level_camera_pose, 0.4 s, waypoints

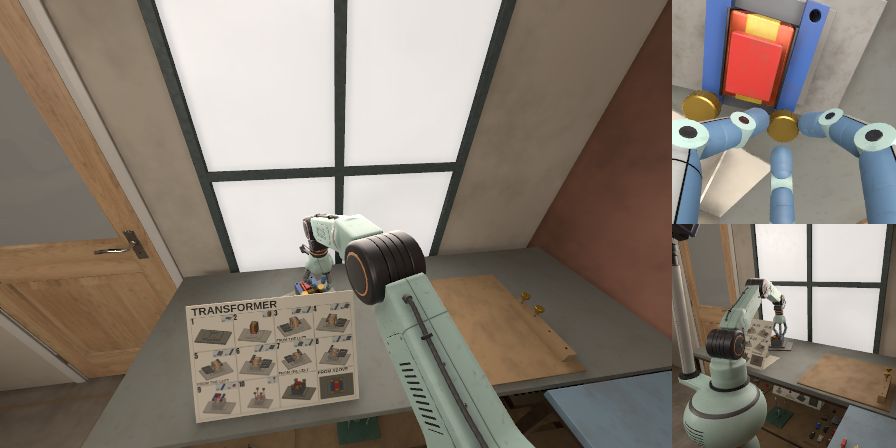R -55 620 569, 0 100 -1, 96 0 27, 27, tips 0 -21 146, 16 12 146, -21 10 147. Base. Camera 734, 0 53 85, 100 0 0
R486655392500600499596500527027t500500500i500500500m500500500 B500500500

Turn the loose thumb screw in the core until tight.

R486654392501600500563500578020t500504499i497495499m507498498
